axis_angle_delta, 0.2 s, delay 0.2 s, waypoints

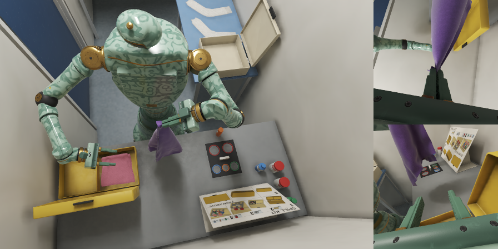R 473 -154 265, 0 93 -38, 100 1 1, 50. L 403 97 545, 14 -87 -48, 99 15 1, 2. Base. Camera 704 123 1304, -37 6 -93, 0 100 7

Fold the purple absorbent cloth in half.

right position: 0.1 0.0 0.0
left position: 0.1 0.0 0.0; rotation: -0.05 -0.82 -0.57 0.1; gripper: 0.0
base: 0.0 0.0 0.0
